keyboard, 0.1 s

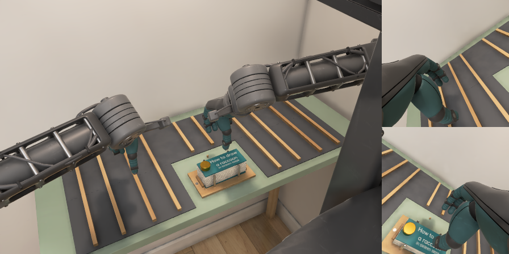R 38 518 591, -1 100 2, -40 -2 91, 57, tips 15 11 124, 24 83 125, 6 82 125, -10 40 66. L -176 522 529, -1 100 2, 42 2 -91, 61, tips 15 -9 124, 24 -85 125, 6 -85 125, -10 -40 66. Base. Camera 1469, -4 63 77, 100 6 0

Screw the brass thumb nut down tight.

esc
